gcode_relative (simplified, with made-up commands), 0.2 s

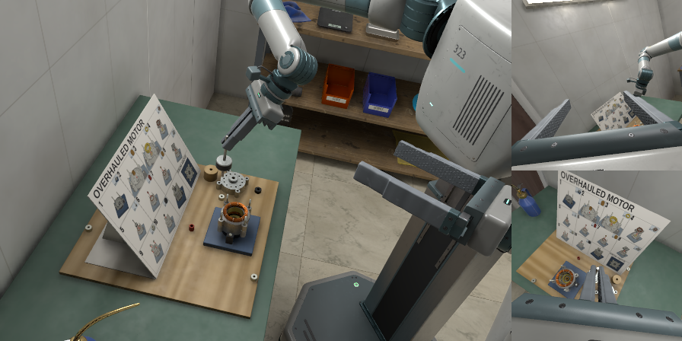R 512 -267 1054, 53 -7 -84, -13 -99 0, 6. L 461 188 1391, 48 -87 -7, -85 -45 -27, 128. Base. Camera 840 540 1783, -34 -65 -68, -93 35 13

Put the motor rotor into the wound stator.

T1 G91 G1 X0.6 Y44.6 Z8.3 A-0.1 B0.2 C3.2 S0.0
T2 G91 G1 X-0.3 Y0.3 Z0.0
